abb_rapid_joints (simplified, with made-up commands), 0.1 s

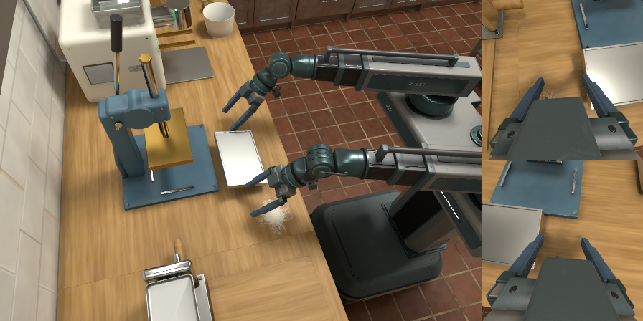R joints 18 45 44 21 -54 -27, 672 -298 55, 65 9 -75, 6 -100 -6, 78. L joints -17 43 47 -7 -50 17, 674 2 54, 65 -10 -76, -7 -100 7, 78. Torso joints 645. Camera 827 408 927, -15 -52 -84, -97 24 2
T_ROB_R: MoveAbsJ [17.8,44.7,43.9,20.8,-53.6,-27.0], v10, fine, tool0;
T_ROB_R: g_MoveTo 77.6;
T_ROB_L: MoveAbsJ [-17.1,43.4,47.1,-7.3,-49.7,17.0], v10, fine, tool0;
T_ROB_L: g_MoveTo 77.6;
Set_torso [645.5];

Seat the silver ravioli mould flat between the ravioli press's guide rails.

T_ROB_R: MoveAbsJ [18.5,63.8,62.9,22.8,-54.3,-28.3], v800, fine, tool0;
T_ROB_R: g_MoveTo 80.0;
T_ROB_L: MoveAbsJ [-18.0,63.7,67.3,-6.1,-49.1,17.1], v1000, fine, tool0;
T_ROB_L: g_MoveTo 80.0;
